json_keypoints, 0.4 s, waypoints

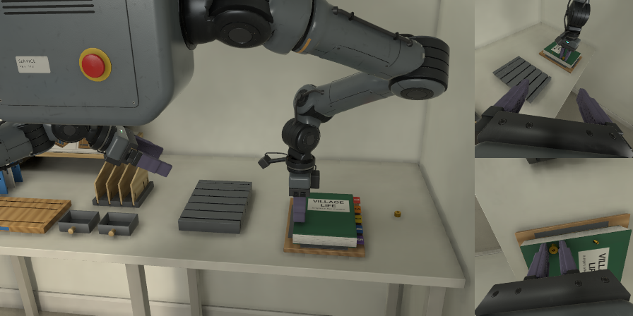R 327 -323 58, 0 0 -100, 100 2 0, 23. L 224 -16 238, 39 -73 -56, -88 -47 0, 94. Base. Camera -711 -369 673, 90 17 -41, 17 -98 -4
{"right": {"points": [326.7, -323.1, 178.4, 305.1, -323.7, 58.4, 348.0, -322.9, 58.4]}, "left": {"points": [176.5, 71.0, 305.2, 173.5, -43.4, 237.7, 273.8, 10.7, 237.9]}, "base": [0.0, 0.0, 0.000]}

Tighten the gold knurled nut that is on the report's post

{"right": {"points": [326.7, -323.0, 178.3, 311.5, -323.3, 58.4, 341.4, -322.9, 58.3]}, "left": {"points": [176.5, 71.1, 305.3, 173.5, -43.3, 237.8, 273.9, 10.8, 238.0]}, "base": [0.0, -0.1, 0.000]}
